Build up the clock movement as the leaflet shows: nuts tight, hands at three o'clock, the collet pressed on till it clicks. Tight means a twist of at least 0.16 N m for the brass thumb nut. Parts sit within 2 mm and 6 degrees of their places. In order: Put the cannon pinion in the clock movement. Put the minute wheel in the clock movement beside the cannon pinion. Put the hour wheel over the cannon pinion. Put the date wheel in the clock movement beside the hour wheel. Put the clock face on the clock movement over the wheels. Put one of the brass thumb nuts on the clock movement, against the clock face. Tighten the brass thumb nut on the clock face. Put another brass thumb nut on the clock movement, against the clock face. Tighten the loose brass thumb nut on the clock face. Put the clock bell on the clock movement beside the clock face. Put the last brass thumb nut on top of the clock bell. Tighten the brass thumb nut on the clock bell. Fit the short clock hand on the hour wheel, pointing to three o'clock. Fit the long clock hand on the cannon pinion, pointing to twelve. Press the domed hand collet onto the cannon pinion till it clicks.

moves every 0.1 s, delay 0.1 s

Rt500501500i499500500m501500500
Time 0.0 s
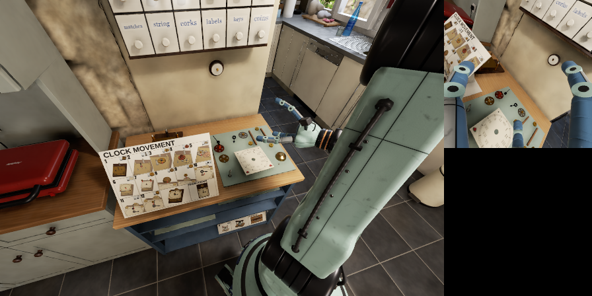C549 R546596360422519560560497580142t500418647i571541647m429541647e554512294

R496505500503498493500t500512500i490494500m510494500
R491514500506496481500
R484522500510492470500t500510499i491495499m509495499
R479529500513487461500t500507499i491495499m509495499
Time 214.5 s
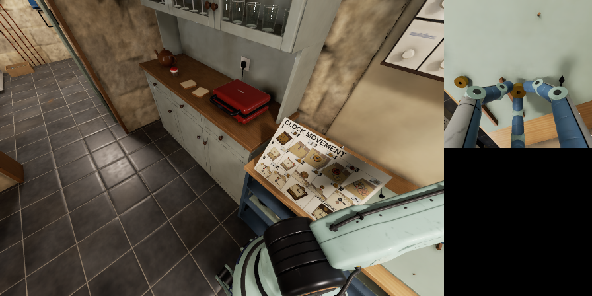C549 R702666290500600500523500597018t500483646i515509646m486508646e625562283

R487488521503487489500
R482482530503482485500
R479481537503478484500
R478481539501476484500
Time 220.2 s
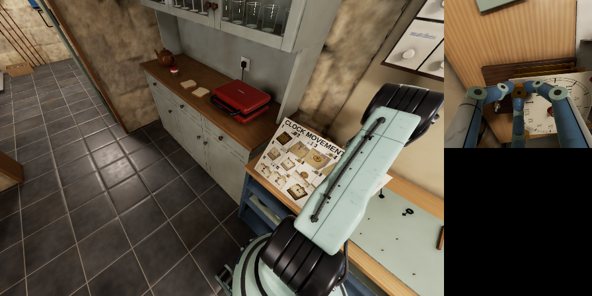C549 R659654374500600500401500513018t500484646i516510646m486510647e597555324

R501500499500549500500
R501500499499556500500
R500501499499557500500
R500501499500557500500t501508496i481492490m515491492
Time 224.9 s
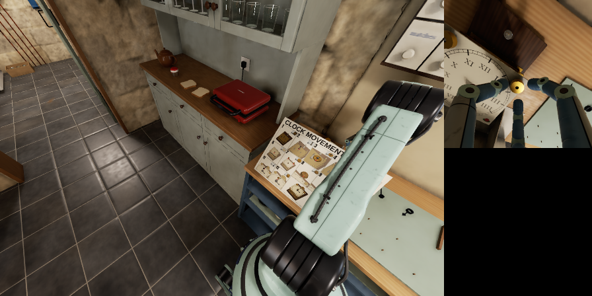C549 R658651374500600501578500438036t500474646i522513646m478513646e596553324

R500500500500447500500
R500500500500447500500
R500500500500447500500
R500500500500447501500
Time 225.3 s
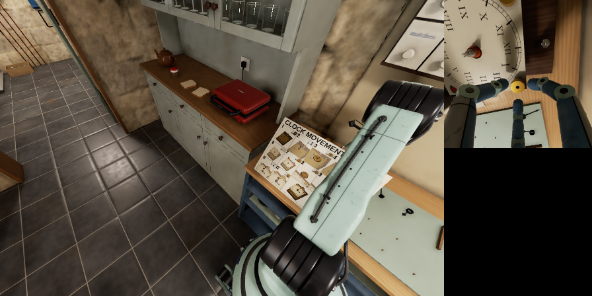C549 R658651374501600500599499514036t500474646i522513646m478513646e596553324

R500500500500446501500
R500500500501446500500
R500500500501446500500
R500500500500446500500
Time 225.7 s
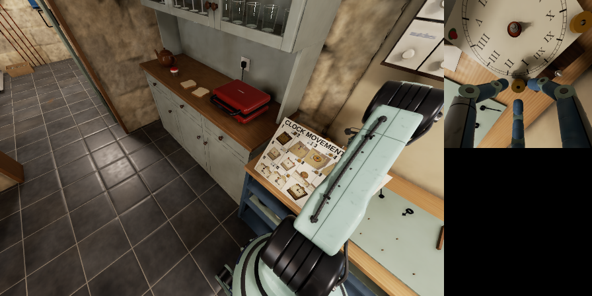C549 R658651374500600501557500582036t500474646i522513646m478513646e596553324

R500500500500446500500
R500500500500447500500
R500500500500447500500
R500501500501446500500
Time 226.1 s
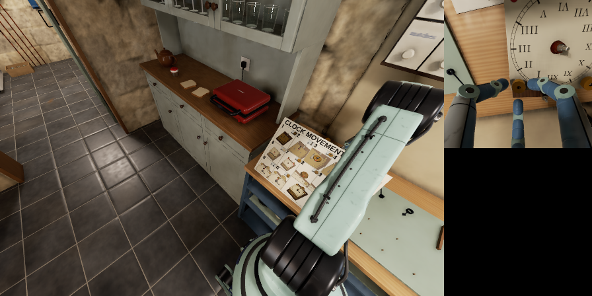C549 R658651374500600500479500598036t500474646i522513646m478513646e597553324

R500501500501446500500
R500502500500446500500
R500504500500446500500
R500505500501446500500
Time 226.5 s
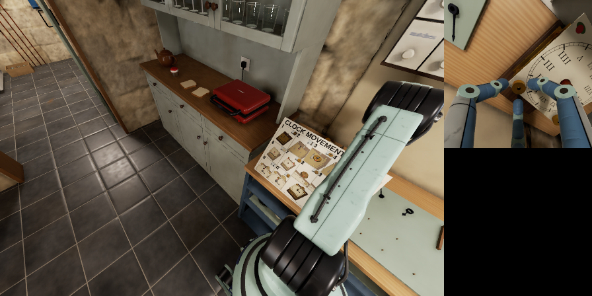C549 R658652374500600500414500551036t500474646i522513646m478513646e597554324

R500504500501447500500
R500504500500446500500
R500504500500450500500
R500503500501470500500
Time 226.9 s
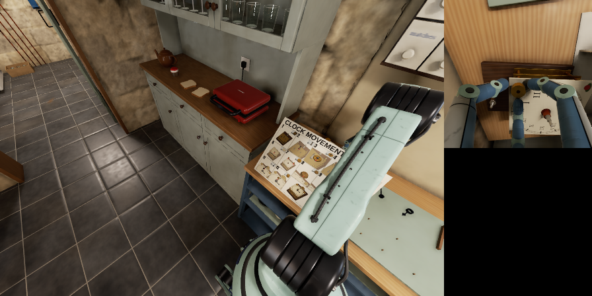C549 R658654374500600500404500472036t500474646i522513646m478513646e597555324

R500501500501490500500
R500500500500498500500
hold
Rt500504500i496498500m504497500
